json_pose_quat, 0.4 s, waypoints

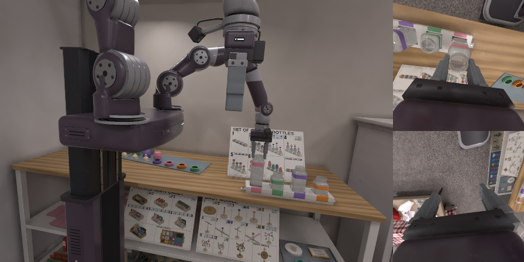R 331 -247 440, 0 0 -100, 0 100 0, 94. L 466 338 180, 0 0 -100, -100 3 0, 43. Base. Camera 332 -677 455, -16 97 -17, 98 18 5
{"right": {"position": [0.331, -0.247, 0.440], "rotation": [0.001, 0.000, -1.000, 0.000], "gripper": 0.094}, "left": {"position": [0.466, 0.338, 0.180], "rotation": [0.001, -0.698, 0.716, 0.001], "gripper": 0.043}, "base": [0.000, 0.000, 0.000]}

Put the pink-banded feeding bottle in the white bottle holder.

{"left": {"position": [0.467, 0.339, 0.167], "rotation": [0.002, -0.695, 0.719, 0.000], "gripper": 0.033}, "base": [0.000, -0.001, 0.000]}
